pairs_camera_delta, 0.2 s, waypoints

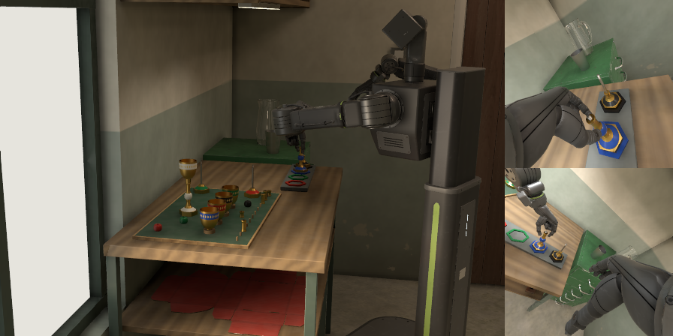R 446 -249 2643, -1 97 23, -90 -11 42, 81, tips 13 -10 103, 18 89 104, 3 90 105, -11 90 102, -24 88 86. L 189 -72 2583, 17 93 32, 43 22 -87, 14, tips 13 -21 104, 13 -58 105, 5 -37 58, -8 -34 51, -18 -32 47. Base. Camera 1394, 1 -97 -23

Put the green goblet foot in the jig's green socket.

R: position x=+0 y=+0 z=+0 rotation rx=+0.1 ry=+0.0 rz=+0.0 thumb thumb_x=+0 thumb_y=+0 thumb_z=+0 | L: position x=-18 y=-23 z=-18 rotation rx=-0.1 ry=-0.1 rz=+0.0 grip=+1 thumb thumb_x=+0 thumb_y=+0 thumb_z=+0 index index_x=+0 index_y=+0 index_z=+0 middle middle_x=+0 middle_y=-1 middle_z=+2 ring ring_x=+0 ring_y=+1 ring_z=+3 little little_x=+0 little_y=+0 little_z=+1 | base forward=+0 left=+0 turn_left=+0.0
